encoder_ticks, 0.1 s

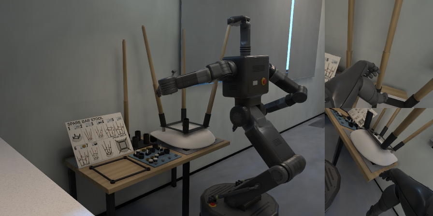R joints -49 32 9 114 75 -25 -60, 188 -301 629, 15 8 -99, 85 49 17, 96, tips 15 -12 123, 21 106 124, 4 106 125, -13 107 122, -28 104 102. L joints 64 63 -73 118 25 -39 122, 542 172 951, 37 -72 -58, -90 -43 -3, 58, tips 15 -10 124, 21 -83 125, 4 -84 125, -13 -84 122, -28 -86 109. Torso joints 265. Base. Camera -926 1567 1266, 72 -66 -21, -68 -73 0
1488,2412,2150,3343,2906,1767,1367,96,15,-12,123,21,106,124,4,106,125,-13,107,122,-28,104,102,2781,2762,1218,3385,2336,1599,3441,58,15,-10,124,21,-83,125,4,-84,125,-13,-84,122,-28,-86,109,265,0,0,2048

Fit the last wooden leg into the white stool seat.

1488,2412,2150,3343,2906,1767,1367,96,15,-12,123,21,106,124,4,106,125,-13,107,122,-28,104,102,2750,2777,1242,3326,2299,1606,3490,59,15,-10,124,22,-83,125,4,-84,125,-13,-83,122,-28,-86,109,265,0,0,2048
